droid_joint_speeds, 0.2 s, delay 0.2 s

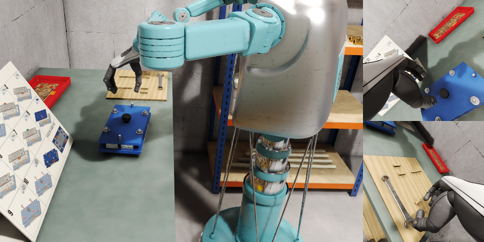R joints 97 37 -114 80 106 -30 -18, 580 -157 79, 0 0 -100, 61 79 0, 15, tips 17 26 106, 17 68 108, 6 43 74. L joints 108 72 -107 137 52 -86 96, 420 318 175, -3 -2 -100, -88 -48 3, 51, tips 15 -14 124, 23 -80 126, 6 -80 125. Torso joints 315. Base. Camera -184 1152 635, 38 -79 -49, -89 -46 5

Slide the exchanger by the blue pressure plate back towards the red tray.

[0.00, 0.00, 0.00, 0.00, 0.00, 0.00, 0.00, 0.84, 0.000, 0.000, 0.000, 0.000, 0.000, 0.000, 0.000, 0.000, 0.000, 0.03, 0.01, 0.04, 0.01, 0.06, -0.04, -0.03, 0.47, 0.000, 0.000, 0.000, 0.000, 0.000, 0.000, 0.000, 0.000, 0.000, 0.000, 0.000, 0.000, 0.00]
